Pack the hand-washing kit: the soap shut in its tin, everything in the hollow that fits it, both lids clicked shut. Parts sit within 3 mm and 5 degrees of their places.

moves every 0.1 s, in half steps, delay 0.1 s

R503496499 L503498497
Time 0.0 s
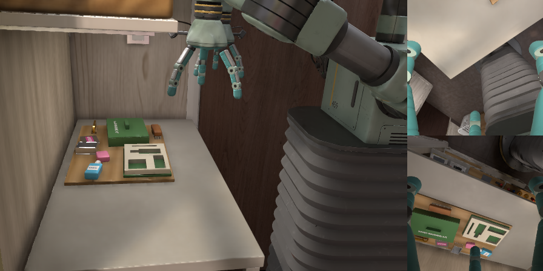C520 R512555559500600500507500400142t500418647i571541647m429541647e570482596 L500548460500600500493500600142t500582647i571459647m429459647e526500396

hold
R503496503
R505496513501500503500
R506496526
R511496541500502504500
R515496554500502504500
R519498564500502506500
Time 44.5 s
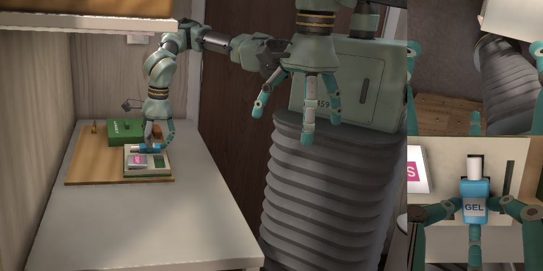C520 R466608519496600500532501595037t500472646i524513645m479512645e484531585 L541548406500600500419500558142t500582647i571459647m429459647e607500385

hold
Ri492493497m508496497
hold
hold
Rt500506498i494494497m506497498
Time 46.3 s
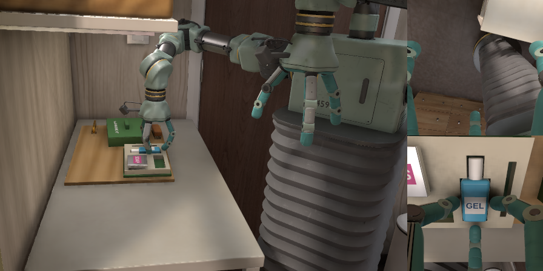C520 R465609519499600501532500595046t500469646i527515646m473516646e483531585 L541548406500600500419500558142t500582647i571459647m429459647e607500384

R488474514500530500500t500504500i497498500m503498500
R477482523500552500500t500512500i490495500m510494500
R468486530500570500500t500503499i496498499m503498499
R461486536497584501500t500502500i499499500m501499500
R457486541499592502500t500504500i496498500m504498500e515502517
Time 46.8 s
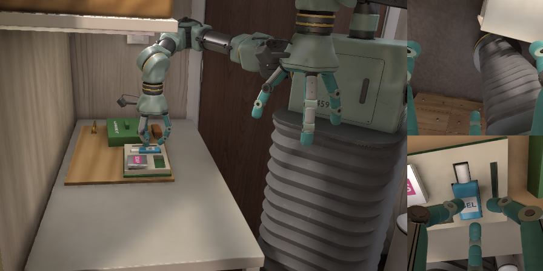C520 R462605522499600501551500586033t500476646i521512646m479512646e485530586 L541548406500600500419500558142t500582647i571459647m429459647e607500384

R454486544499596502500t500503501i497498501m503498501
R454486544499598502500t500504500
R454488544499598502500i498499499m502499499
R454490544499598502500t500506498i494496497m506496497
R453490546499598502500t500501499i498499499m502499499
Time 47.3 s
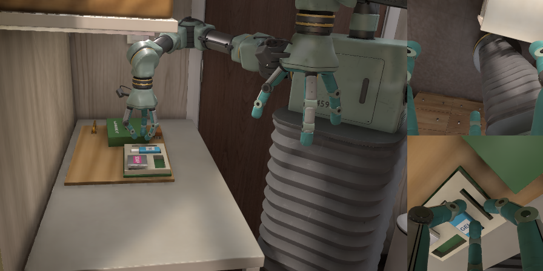C520 R454603529499600501591501542027t500479647i519511647m481511647e488530589 L541548406500600500419500558142t500582647i571459647m429459647e607500384

R453492546500598500500t500503498i495497498m505497498
R453492546500598500500t500505498i493496497m507496497e501508503
R454494544498598499500t500507498i492495497m508495497e499514502
R454494544499598502500
R454494544499600502500t500494503i507504504m493504504
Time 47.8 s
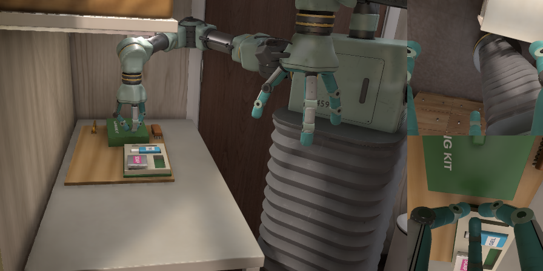C520 R444602537500600501598501481010t500486644i510506643m489506643e489530591 L541548406500600500419500558142t500582647i571459647m429459647e607500384

R454496544499600502500t500493503
R454496544499600502500
R454496544499598502500m497502501
R454496544500598500500
R456498544500598500500
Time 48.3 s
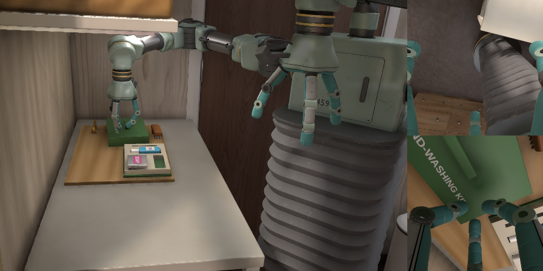C520 R435602545499600501567501426023t500481646i517509647m483510647e489531591 L541548406500600500419500558142t500582647i571459647m429459647e607500384

R456498544500598500500e486516488
R456498544499600502500
R454500544499600502500
R454500544499600502500
R454502544500598500500
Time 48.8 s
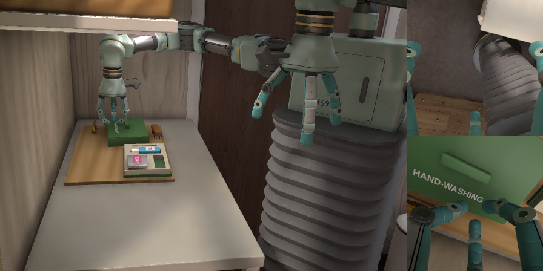C520 R426602553500600501510501401023t500480646i517510647m483510646e487533589 L541548406500600500419500558142t500582647i571459647m429459647e608500384

R454502544500598500500
R453502546500598500500
R454502544500598500500
R453502546500598500500
R454504544500598500500
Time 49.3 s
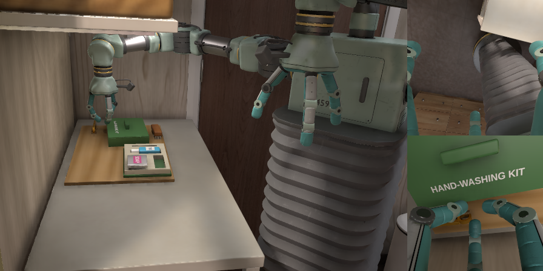C520 R417603562501600500450501414023t500480646i517510647m483510646e483535585 L541548406500600500419500558142t500582647i571459647m429459647e608500384

R456504544500598500500
R457504541501592503500
R463504537501584503500
R471504529501568503500
R479504524500552500500
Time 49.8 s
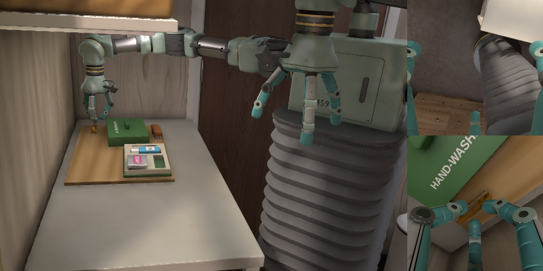C520 R408604569501600500409501458023t500480646i517510647m483510646e478537579 L541548406500600500419500558142t500582647i571459647m429459647e608500384

R488502514500532500500
hold
hold
hold
R504496502
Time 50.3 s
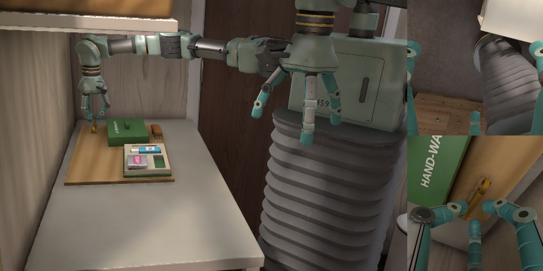C520 R405605572501600500402501480023t500480646i517510647m483510646e475538575 L541548406500600500419500558142t500582647i571459647m429459647e608500384

hold
R504498502
R502504505501502503500
R501514509
R501522509
R502526505
R504522502
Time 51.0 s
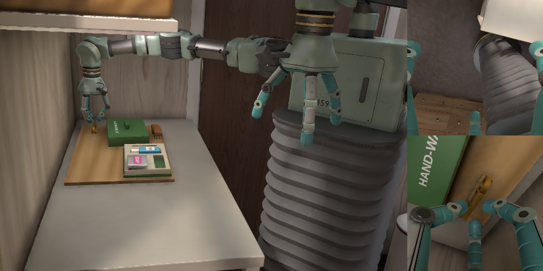C520 R405607573500600500402500481023t500480646i517510647m483510646e475538575 L541548406500600500419500558142t500582647i571459647m429459647e608500384

R503516499t500504500i496498500m503498500
R504508500i495498500m504498500
R504504500t500504500i495497500m504498500
Rt500504500i495497500m504498500
Rt500504500i495497500m504498500
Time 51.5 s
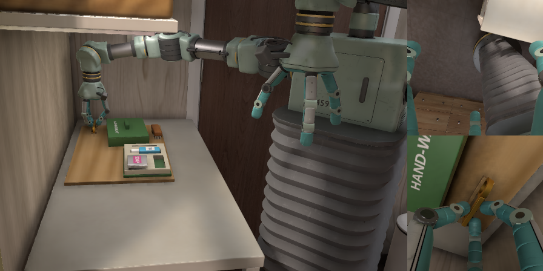C520 R405611573500600500402500481016t500484646i513508647m486508647e475539574 L541548406500600500419500558142t500582647i571459647m429459647e608500384

Rt500504500i495497499m504498500
Rt500499500i500499499m505497500
Rm505497500
Rm505496499
R502494501m506496499
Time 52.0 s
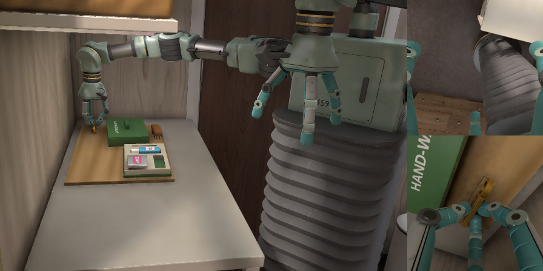C520 R405611573500600500402500481009t500485647i510506647m491506647e475539574 L541548406500600500419500558142t500582647i571459647m429459647e608500384

R503482499t500504498i496498498m504497497
R505470498500498500500t500508497i492496496m507495495
R516458487500488500500t500511495i489494494m510493492
R532450474500474500500
R553442455500456500500e536484554
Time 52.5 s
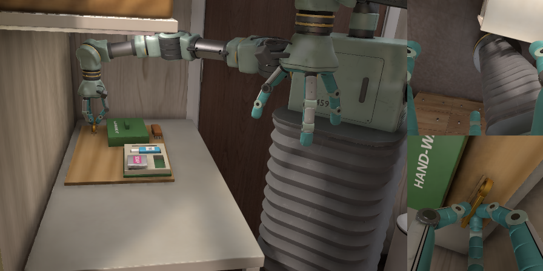C520 R405608573500600500402500480004t500486646i508505645m495505646e475538575 L541548406500600500419500558142t500582647i571459647m429459647e608500384

R573438437500440500500e547484560
R590446423502426501500e549484559
R601460412502414501500e545490553
R608476406502408501500
R609486402501406498500
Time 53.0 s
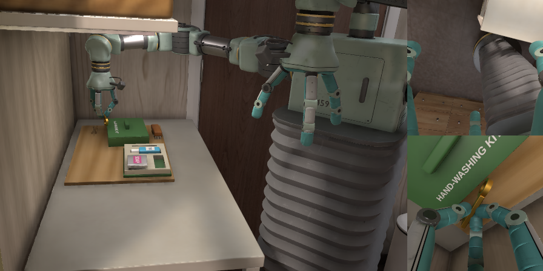C520 R417599562499600501416500446003t500486646i507505645m495504646e484535586 L541548406500600500419500558142t500582647i571459647m429459647e608500384

R612494401501404498500
R612498401501404498500
R612502401501404498500
R611508403501406498500
R605516407501412498500
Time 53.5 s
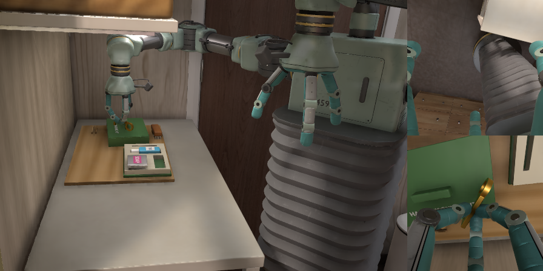C520 R437598544498600502462501408003t500486646i507505645m495504646e489533591 L541548406500600500419500558142t500582647i571459647m429459647e607500384

R595524416501420498500
R576526432501434498500
R559524451501450498500
R539516468499468497500e489512491
hold
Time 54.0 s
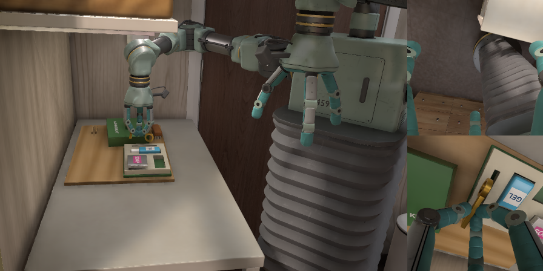C520 R453602529498600502511502401003t500486646i507505645m495504646e487532589 L541548406500600500419500558142t500582647i571459647m429459647e607500384

hold
hold
hold
hold
R498498499508500492500
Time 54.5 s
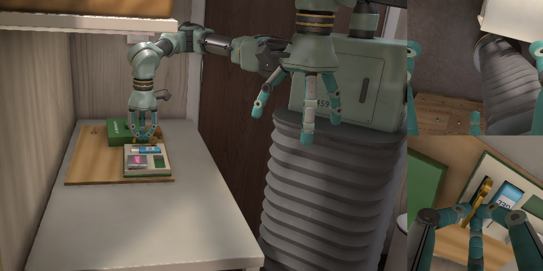C520 R455604527499600501518501402003t500486646i507505645m495504646e487534589 L541548406500600500419500558142t500582647i571459647m429459647e607500384

R497502497514502486500
R497504497514502486500
R499508497
R501508498
R502510501
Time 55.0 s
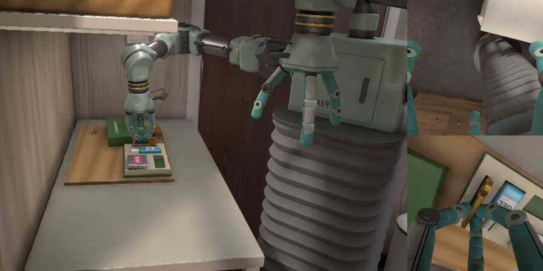C520 R455605526506600508518506402003t500486646i507505645m495504646e483535585 L541548405500600500419500558142t500582647i571459647m429459647e607500384

R502510501
R502512501
R500514500
R500516500
hold
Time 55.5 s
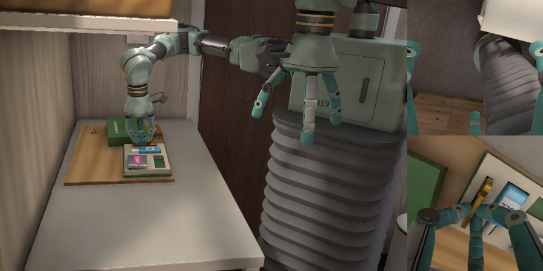C520 R454608526506600508518507402003t500486646i507505645m495504646e482535584 L541548406500600500419500558142t500582647i571459647m429459647e607500384

hold
hold
hold
Rt500507497i494496497m506495496
Rt500502499i498499499m502498499
Rt500499500i501500500m499500500
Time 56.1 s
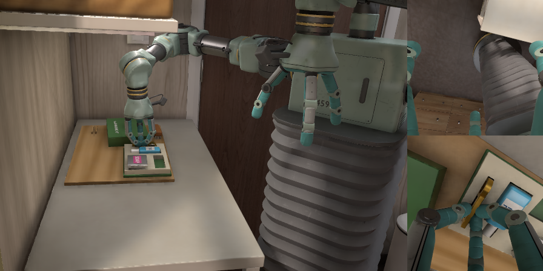C520 R454609527506600508517507402003t500486646i507505645m495505646e482535584 L541548406500600500419500558142t500582647i571459647m429459647e607500384

Rt500498500i502501500m498501500
Rt500497500i503502500m497502500
Rt500497500i504502500m497502500
hold
Rt500500499i503501501m494503500
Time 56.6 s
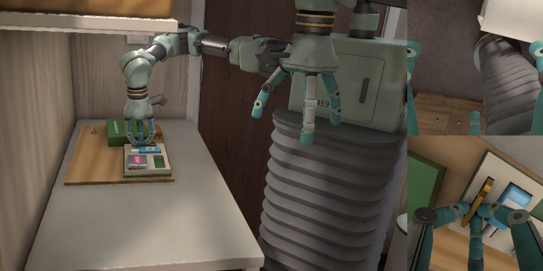C520 R454609526506600508518507402011t500482647i510507645m492506646e482535584 L541548406500600500419500558142t500582647i571459647m429459647e607500384

Rt500501500i503501501m494502500
Ri503501501
Rm497501501
hold
R504494500
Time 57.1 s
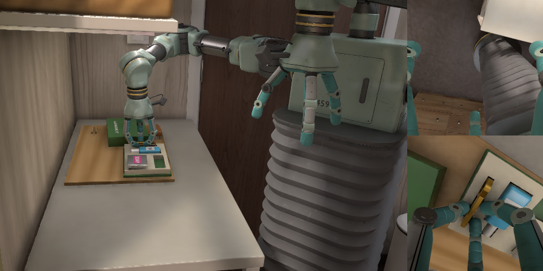C520 R454609526506600508517507402018t500482647i515508646m486509646e482535584 L541548406500600500419500558142t500582647i571459647m429459647e607500384

R504478500i501501500m499500500
R503464503500498500500
R497458523498490499500
R492462546497480501500t500497500i503502500m497502500
R484470580493464501500
R479474608492452503500t500497500
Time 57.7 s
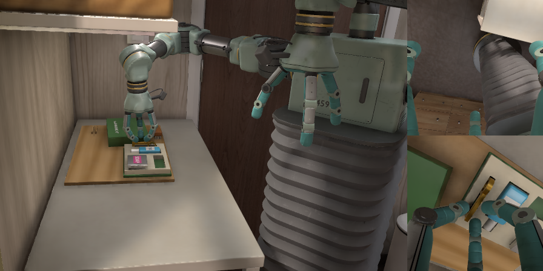C520 R454604529506600508521506402020t500482647i516509646m484509646e484534586 L541548405500600500419500558142t500582647i571459647m429459647e607500384

R475480630490442502500e575470565
R472484642490438504500m499500500e578472562
R473492640491438505500e571480553
R473498627493442506500
R479504604494452504500
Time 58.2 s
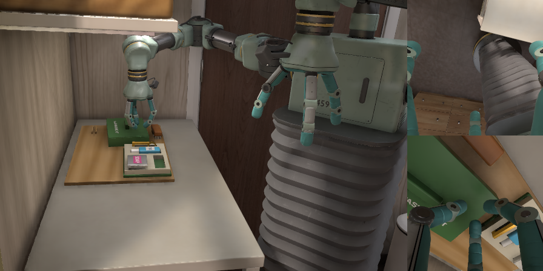C520 R449601551502600503552501415026t500479647i518511646m482511647e497529597 L541548406500600500419500558142t500582647i571459647m429459647e607500384

R484506580497464503500
R492506551
R497502527499488502500
hold
hold
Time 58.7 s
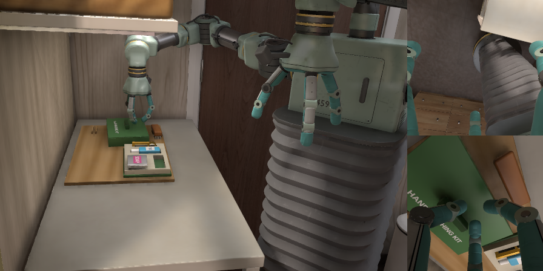C520 R445603565500600500570500429026t500479647i518511646m482511647e503527601 L541548406500600500419500558142t500582647i571459647m429459647e607500384

hold
hold
R502504501
R500512500
R501516498
R501514498
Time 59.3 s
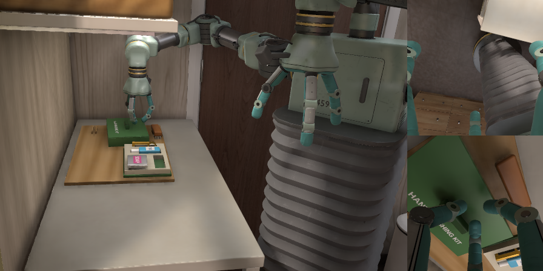C520 R445603566500600500571500430026t500479647i518511646m482511647e504527602 L541548406500600500419500558142t500582647i571459647m429459647e607500384

R498508499
R494504498
R488500497
R484498496
R481498494
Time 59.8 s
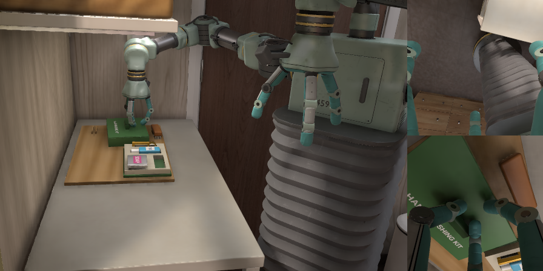C520 R444606565500600500571500429026t500479647i518511646m482511647e502528601 L541548406500600500419500558142t500582647i571459647m429459647e607500384

R479496493
R481496494
R483496495
hold
hold
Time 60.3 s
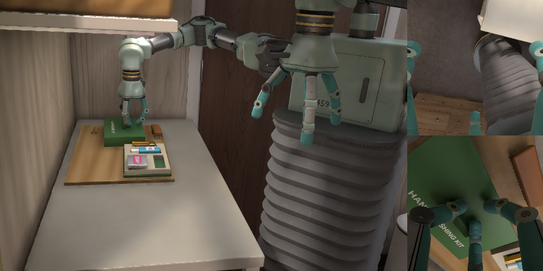C520 R440606564500600500571500430026t500479647i518511646m482511646e499528599 L541548406500600500419500558142t500582647i571459647m429459647e607500384

hold
hold
R506492500
R510486502
R510474502
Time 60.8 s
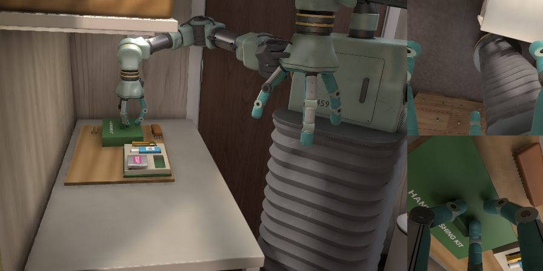C520 R439605564500600500571500430026t500479647i518511646m482511646e498529598 L541548406500600500419500558142t500582647i571459647m429459647e607500384

R512464503500498500500
R524466499500488500500
R543476496500474500500t500496500i504502500m496502500e527494518
R570492494500456500500t500491500i508504500m492504500
R590506492500444500500m493504500
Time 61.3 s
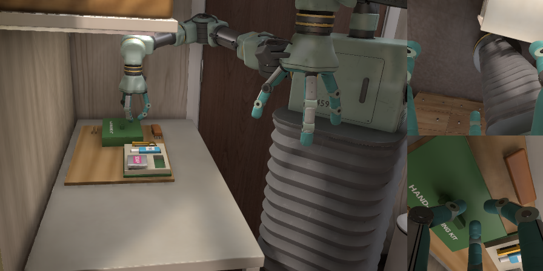C520 R444601564500600500577500437033t500475647i521512646m479512646e503526601 L541548406500600500419500558142t500582647i571459647m429459647e607500384

R601518492500436500500
R602524490500436500500
R586526492500446500500
R568524493498458499500
R543516496498474499500
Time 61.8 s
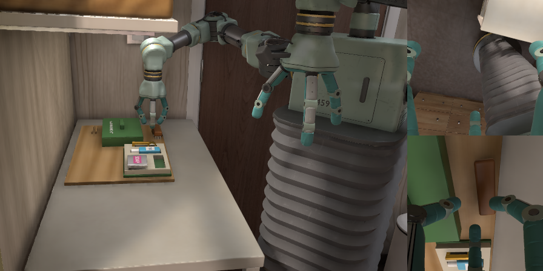C520 R460605562499600501594501467043t500470647i526515646m474515646e511524605 L541548406500600500419500558142t500582647i571459647m429459647e607500384

R525508497
hold
R506498500500498500500
hold
hold
R502510501
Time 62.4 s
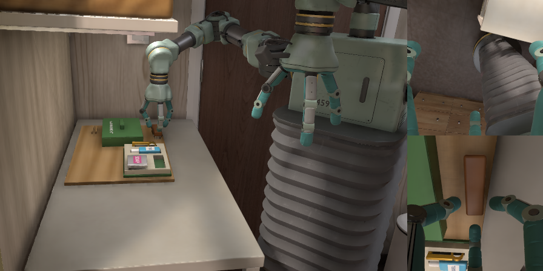C520 R463606562500600500597500475043t500470647i526515646m474515646e513524606 L541548406500600500419500558142t500582647i571459647m429459647e607500384

R503520499
R503524499
R503520499t500505500i497498500m503498500
R502514501i496498500m504498500
Rt500506500m504498500
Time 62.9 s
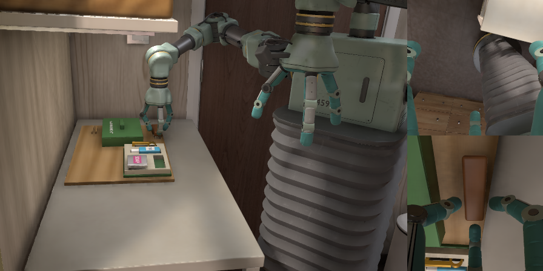C520 R464610562500600500597500475040t500472647i525514646m475514646e512525606 L541548406500600500419500558142t500582647i571459647m429459647e607500384

Rt500506500i496498500m504498500
Rt500505500i496498500m504498500
Rt500501500i499499500m504498500
Rt500503499i498498499m502499499
Rt500506497i493496497m506496497
Rt500509496i490494495m509494495
Ri490494496
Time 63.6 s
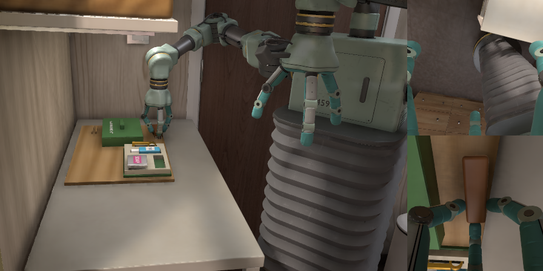C520 R463611562500600500597500475031t500478647i522512647m480512646e512525606 L541548406500600500419500558142t500582647i571459647m429459647e607500384

R503492499
R503484497m508496497
R506474481e494504498
R508466460500502500500e482502491
R512458429502504501500e466506484
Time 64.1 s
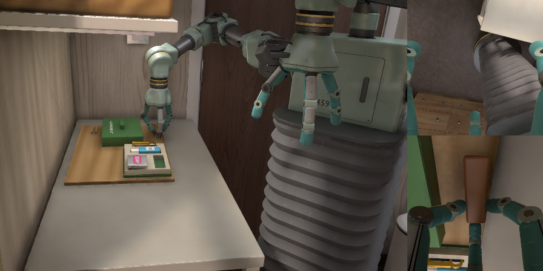C520 R464610561500600500597500475029t500479646i521512646m481511646e512525606 L541548406500600500419500558142t500582647i571459647m429459647e607500384

R515450405
R519444385502504501500
R520444372502504501500
R521454364502506501500
R522468358
